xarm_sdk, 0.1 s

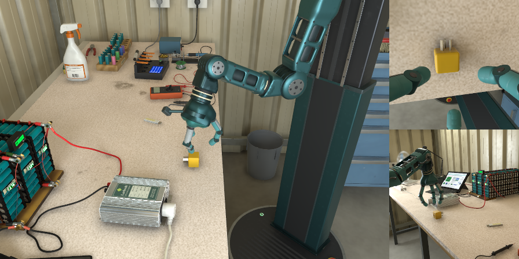R 411 -153 93, -15 -15 -98, -95 -24 18, 63, tips 0 -40 153, 35 20 152, -35 20 152. Camera 1026 478 687, -58 -61 -53, -73 69 0
arm.set_servo_cartesian([410.9, -152.8, 92.7, 169.4, -6.0, -74.5])
arm.set_gripper_position(365)
arm.move_thumb(0.0, -39.9, 152.5)
arm.move_index(34.7, 20.1, 152.4)
arm.move_middle(-34.8, 20.1, 152.4)

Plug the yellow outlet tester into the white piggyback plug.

arm.set_servo_cartesian([410.9, -152.9, 85.6, 169.3, -6.0, -74.4])
arm.set_gripper_position(371)
arm.move_index(34.9, 20.5, 152.5)
arm.move_middle(-34.9, 20.5, 152.5)
